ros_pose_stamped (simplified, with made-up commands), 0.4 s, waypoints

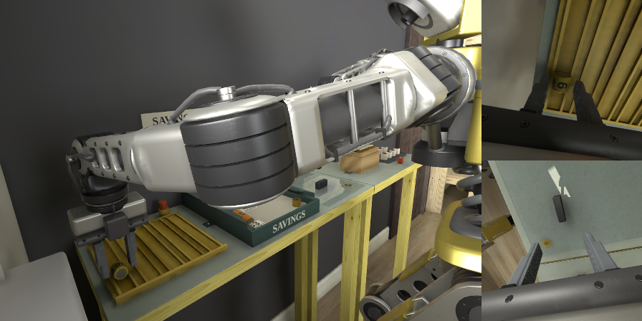R 336 -126 914, 0 0 -100, 100 -10 0, 61. L 413 531 835, 8 -1 -100, -11 -99 0, 36. Base. Camera -47 671 1125, 68 -69 -25, -72 -69 -5
right_pose: {position: {x: 0.3360, y: -0.1265, z: 0.9142}, orientation: {x: -0.740, y: -0.672, z: 0.001, w: 0.002}}
right_gripper: {position: 0.0610}
left_pose: {position: {x: 0.4129, y: 0.5313, z: 0.8350}, orientation: {x: 0.998, y: -0.053, z: 0.042, w: 0.004}}
left_gripper: {position: 0.0359}
base: {forward: 0.0000, left: 0.0000, turn_left: 0.000}

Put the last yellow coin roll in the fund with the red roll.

right_pose: {position: {x: 0.3359, y: -0.1266, z: 0.9140}, orientation: {x: -0.741, y: -0.672, z: 0.001, w: 0.002}}
left_pose: {position: {x: 0.4123, y: 0.5314, z: 0.8336}, orientation: {x: 0.998, y: -0.053, z: 0.043, w: 0.004}}
left_gripper: {position: 0.0000}
base: {forward: -0.0002, left: 0.0000, turn_left: 0.000}
